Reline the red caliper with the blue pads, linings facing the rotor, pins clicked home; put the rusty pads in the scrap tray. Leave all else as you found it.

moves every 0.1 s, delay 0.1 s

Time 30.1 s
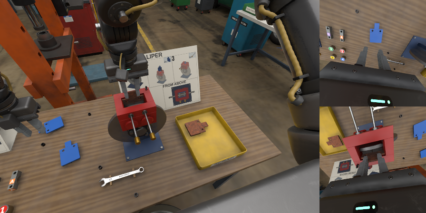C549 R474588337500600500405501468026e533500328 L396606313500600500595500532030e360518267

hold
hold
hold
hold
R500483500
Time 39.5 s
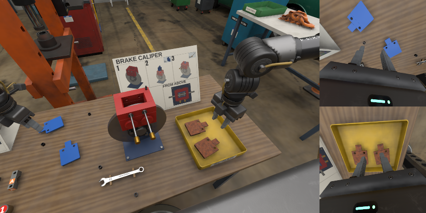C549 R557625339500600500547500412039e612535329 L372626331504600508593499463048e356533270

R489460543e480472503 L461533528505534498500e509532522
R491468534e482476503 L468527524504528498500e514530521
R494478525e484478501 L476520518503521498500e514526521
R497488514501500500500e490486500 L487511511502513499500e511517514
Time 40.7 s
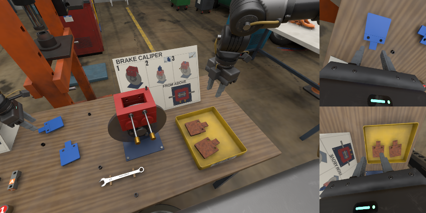C549 R551606359500600500548500412039e602519330 L353643344514599510558500418048e363551282

L502522501
L502520501
L502516501
L501509501501500500497
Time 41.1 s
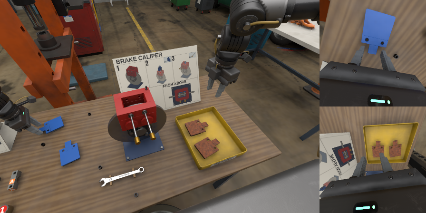C549 R551606359500600500548500412039e602519330 L354652344514599510558500418045e364557283

hold
L500500500500500500497
R500500500
L500500500500500500497
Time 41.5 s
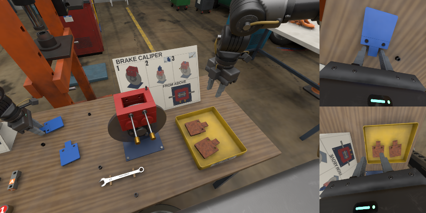C549 R551606359500600500548500412039e602519330 L354655345514598510558500418039e365559283

hold
L500500500500500500497
hold
L500499500500500500497
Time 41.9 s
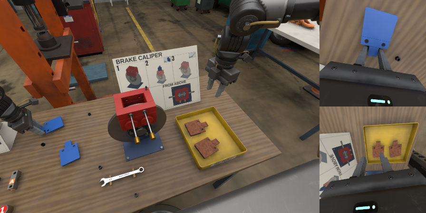C549 R551606359500600500548500412039e602519330 L354655345514598510558500418033e365559284

hold
L500500500500500500497
hold
L500500499500500500497
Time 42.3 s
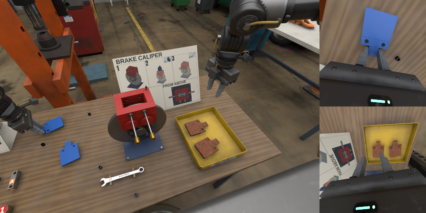C549 R551606359500600500548500412039e602519330 L354654345514598510558500418027e365559284

hold
L500499500500500500497
hold
hold
hold
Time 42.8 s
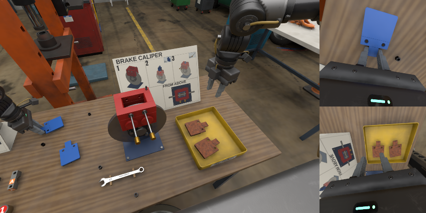C549 R551606359500600500548500412039e602519330 L354654345514599510557500418026e365559284

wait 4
L503487502502499497500
L507476504504499494500
L512468507506500491500
L516467510507500490500
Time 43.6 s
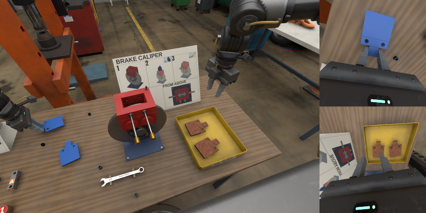C549 R551606359500600500548500412039e602519329 L356650346517598512558500419026e363556282

L521469514507500490500
L523471516507500490500
L519467513506500491500
L513463509505500493500
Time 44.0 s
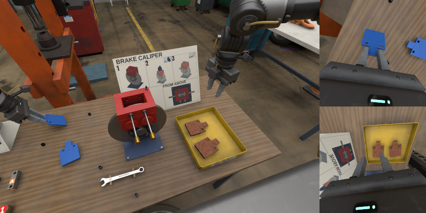C549 R551606359500600500548500412039e602519330 L363638351530593521558500419026e360552278

L506464504504500495500
L502471500
L501481500501500498500
L501492501
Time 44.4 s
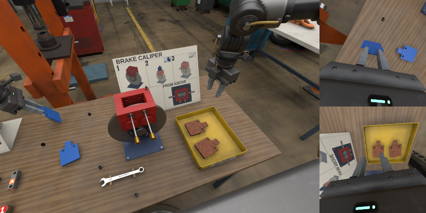C549 R551606360500600500548500412039e602519330 L366625353536589526558500419026e358546275

hold
L500499500
hold
hold
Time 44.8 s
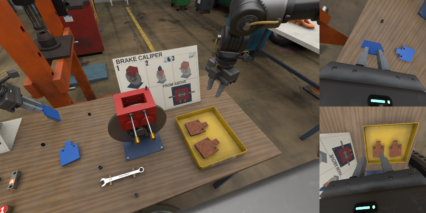C549 R551606359500600500548500412039e602519330 L367623353537589526558500419026e358545275

hold
L509490498500497500504
L520479497499494501500
L532465496498491503500
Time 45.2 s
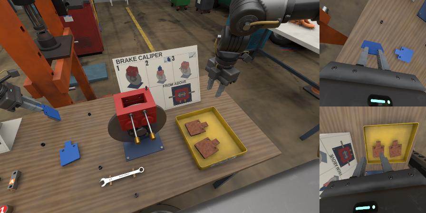C549 R551606359500600500548500412039e602519329 L369621353536589527560500420026e357544274

L540457494497488503500
L545453493497486503500
R501500500 L546453492497485502500
L547453491497485502500
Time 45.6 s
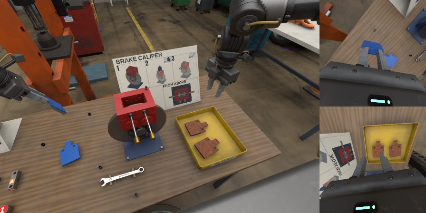C549 R551606359500600500548500412039e602519330 L382606351528592529572500430026e356536270

L547455490496485502500
L549455489496484502500e523460510
L550456488496483502500e529451508
L550456486496483502500e535446505
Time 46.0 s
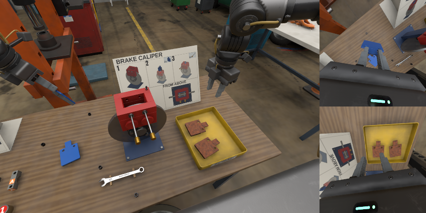C549 R552606359500600500548500412039e602519330 L404586347517594529587500450026e362523272

L549457485496483502500e540448504
L550459485496482501500e546448503
L552463486496481501500e551453504
L556467488495480501500e558457505
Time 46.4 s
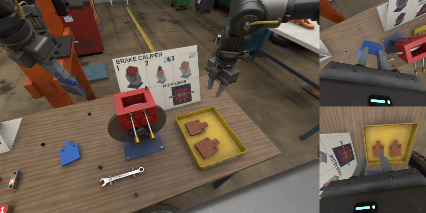C549 R551606359500600500548500412039e602519330 L422571342509596527595500470026e378502274

L559472490494479501500e564465508
L562478492493478500500e569471509
L564484494492478500500e572480511
L563491497492479499500e571487511
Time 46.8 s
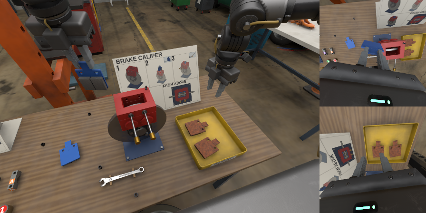C549 R551606359500600500548500412039e602519330 L449559337500598518600500503026e403487277

L560496500492480498500e567497512
L548500501493484498500e552504512
L533501501495489499500e535507509
L517501501498494499500e520503504
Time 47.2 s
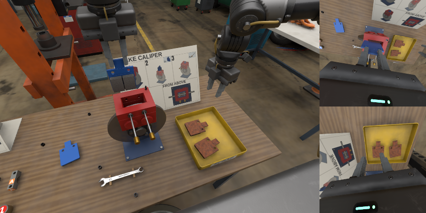C549 R551606359500600500548500412039e602519330 L469557337498600508597500526026e429485281

L506500500e509500500
L500499499500499499500e503498499
hold
L500499500500500500500
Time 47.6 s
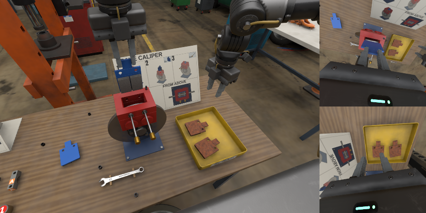C549 R551605360500600500548500412039e602519330 L474558337499600505595499532026e434485282

hold
L500499500
L499505499
L499515499500500501500
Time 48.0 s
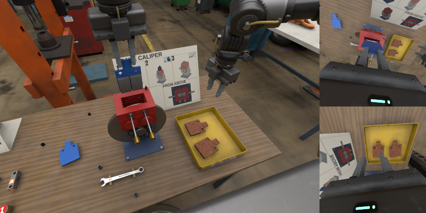C549 R551606359500600500548500412039e602519330 L474558337499600506595500531026e434485282

L499523500
L499526501
L499522503
L498518503
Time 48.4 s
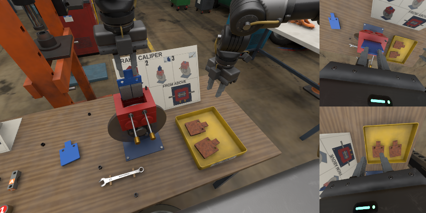C549 R551606359500600500548500412039e602519330 L473568337498600506595501531026e432489286

L498515502
L499514501
L500516500
L500519500
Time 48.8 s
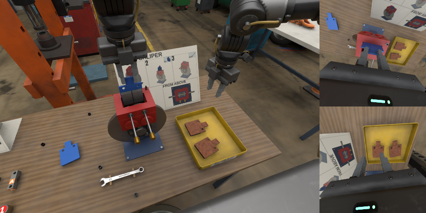C549 R551606360500600500548500412039e602519330 L473574339498600505595500531026e430493289

L500522499
L500524499
L500521499
L500516499
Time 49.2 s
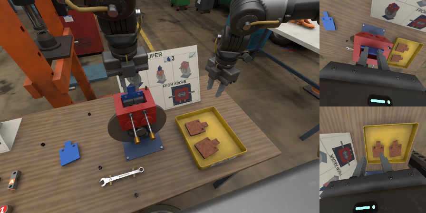C549 R551606359500600500548500412039e602519330 L473583338498600505595500531026e429498293

L500509499
L500503499
L500502499500500500510
L500502500500500500508
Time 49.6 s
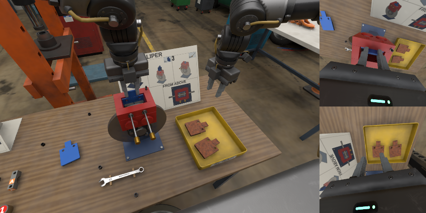C549 R551606360500600500548500412039e602519330 L473587338498600506595500532026e428500295

hold
L500500500
hold
hold
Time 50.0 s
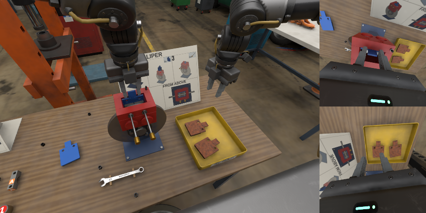C549 R551606359500600500548500412039e602519330 L473587338498600506595500532034e428500295

hold
hold
L499487500
L496474500500500500514
L481469500499499500500
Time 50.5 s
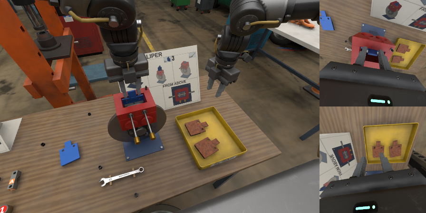C549 R551606359500600500548500412039e602519330 L473587338498600506595500531034e428500294

L464475499498498499500e477484485
L448488499496498498500
L438503499495497498500
L439521497495496498500
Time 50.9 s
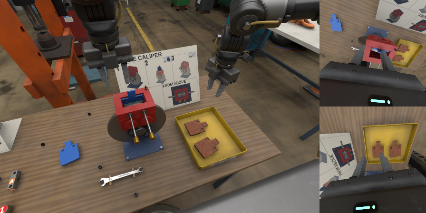C549 R551606360500600500548500412039e601519330 L463576338498600504594500533048e419494289

L444535495495496499500
L452545493496496499500
L457550493496496499500
L458552492496496498500e466530504
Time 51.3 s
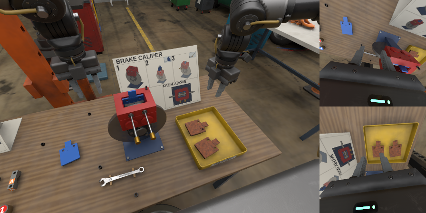C549 R552605360500600500548500412039e602519330 L440586337501600497593500538048e401501289

L459552492496496498500
L458552492497496498500
L458552493497497499500e468539501
L457551493497497499500e469542499
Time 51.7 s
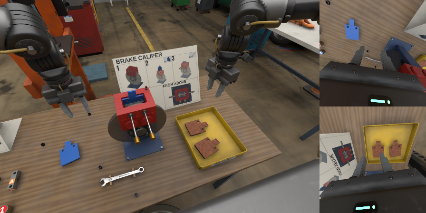C549 R551606359500600500548500412039e602519330 L423607334504600491590500543048e388514291

L456550493497497499500e470545497
L455549493497498499500e473543495
L458546493498498498500e477541494
L467537494e481535493
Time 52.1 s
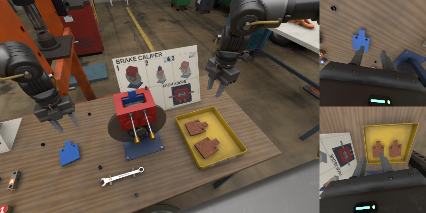C549 R551606359500600500548500412039e602519330 L403630331507599486588500547048e376532290

L477525496499499500500
L488513498
L496506499
L499501500500500500500
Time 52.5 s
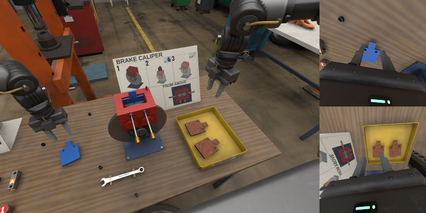C549 R552606360500600500548500412039e602519330 L393642329508598485588500548048e371543288

hold
hold
hold
hold
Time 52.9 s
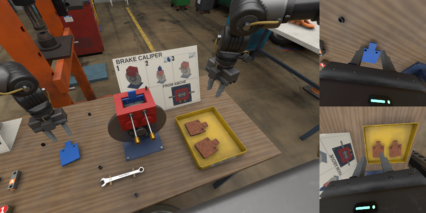C549 R551606360500600500548500412039e602519330 L392643329508598484588500548048e371543288

L501508498500500500497
L502517496
L502523495500499500500
L502522496501499500497
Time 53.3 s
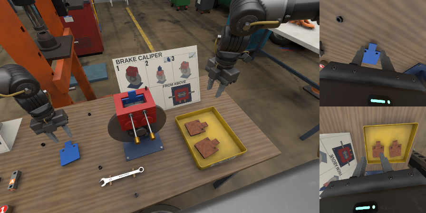C549 R551606360500600500548500412039e602519330 L392645328508598484588500548045e370545289

L502519497
L502516497500500500497
L501510498
L500504500500500500497
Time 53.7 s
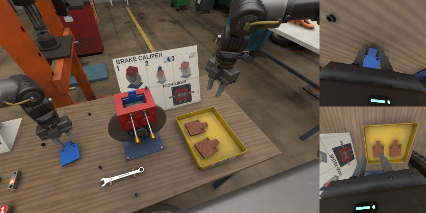C549 R551606360500600500548500412039e602519330 L393653327508599485587500549039e371550289

hold
L500500500500500500497
hold
L500500500500500500497
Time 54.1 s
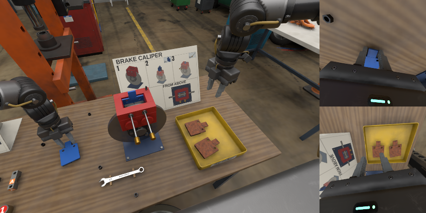C549 R551606360500600500548500412039e602519330 L393655327508598485587500549033e371551289

hold
L500499500500500500497
hold
L500500499500500500497
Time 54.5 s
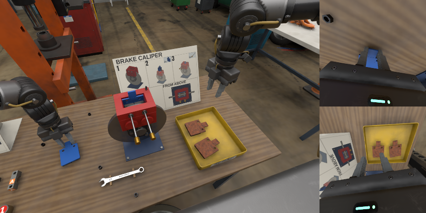C549 R551606359500600500548500412039e602519330 L393655327508598485587500549027e371551289

hold
L500500500500500500497
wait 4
L500501500
hold
hold
L502490496497500498500
L504478492494500496500
L506468487492500495500
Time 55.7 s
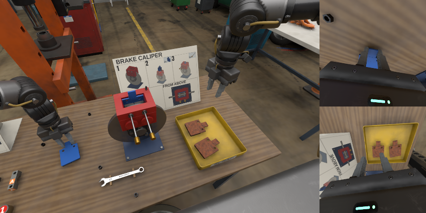C549 R551606359500600500548500412039e602519330 L394654326509598483587500549026e371551289

L509467482490500495500
L512468478489500494500
L514472476489500494500
L512468479491500495500
